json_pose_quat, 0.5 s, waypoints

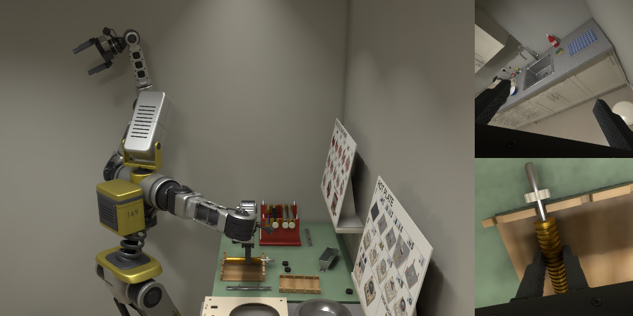R 271 -336 892, 0 1 -100, -71 -70 0, 23. L -21 277 1624, -78 47 -42, 59 31 -75, 110. Base. Camera -906 -1544 1806, 65 70 -29, 73 -68 -1
{"right": {"position": [0.271, -0.336, 0.892], "rotation": [0.003, -0.922, 0.388, 0.003], "gripper": 0.023}, "left": {"position": [-0.021, 0.277, 1.624], "rotation": [0.527, -0.575, -0.615, 0.115], "gripper": 0.110}, "base": [0.000, 0.000, 0.000]}

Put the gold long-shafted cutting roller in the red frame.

{"right": {"position": [0.280, -0.340, 0.915], "rotation": [0.002, -0.922, 0.387, 0.003], "gripper": 0.000}}
